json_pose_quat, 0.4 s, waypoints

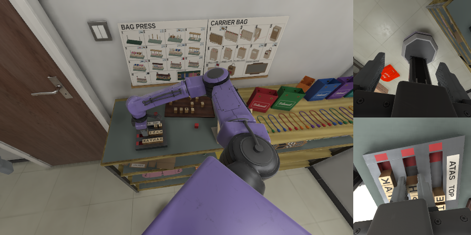R 503 -225 68, 0 0 -100, 78 -62 0, 21. L 427 176 406, 0 0 -100, 0 -100 0, 94. Head -46 51. Camera 103 -55 687, 44 -45 -78, -72 -69 0
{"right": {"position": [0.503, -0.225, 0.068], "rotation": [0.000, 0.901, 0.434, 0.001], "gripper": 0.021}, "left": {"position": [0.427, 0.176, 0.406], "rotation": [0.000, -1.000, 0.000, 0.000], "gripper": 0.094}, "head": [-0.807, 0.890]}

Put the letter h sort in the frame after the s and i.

{"right": {"position": [0.502, -0.226, 0.052], "rotation": [-0.002, 0.901, 0.434, 0.005], "gripper": 0.000}, "left": {"rotation": [0.000, -1.000, -0.001, 0.000]}}
